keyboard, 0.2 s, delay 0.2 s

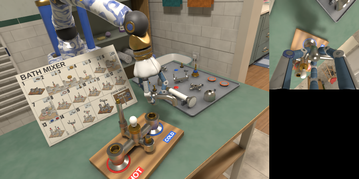R 22 351 510, 13 99 -10, 67 -16 -73, 26, tips 0 -20 146, 18 11 145, -19 11 146. Base. Camera 498, -7 52 85, 99 13 0

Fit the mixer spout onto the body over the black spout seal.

> a14 r1 s46 e7 l1 x15
